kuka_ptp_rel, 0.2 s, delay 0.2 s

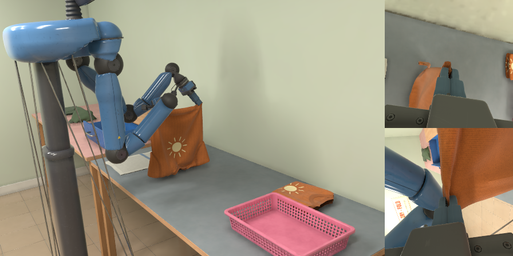R joints -1 -7 137 68 -100 34, 357 -4 360, 8 92 -39, 7 -39 -92, 4. L joints -19 31 106 3 -102 21, 632 13 366, 52 -23 -82, -5 -97 24, 4. Torso joints 773. Base. Camera -444 -1690 759, 50 83 -25, 85 -53 -6

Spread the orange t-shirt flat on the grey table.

R: PTP_REL {A1 2.20, A2 -0.32, A3 -1.18, A4 -1.35, A5 -2.73, A6 -2.61}
R: GRIP(0.0)
L: PTP_REL {A1 -2.22, A2 1.15, A3 -4.54, A4 -2.13, A5 0.47, A6 1.28}
L: GRIP(5.7)
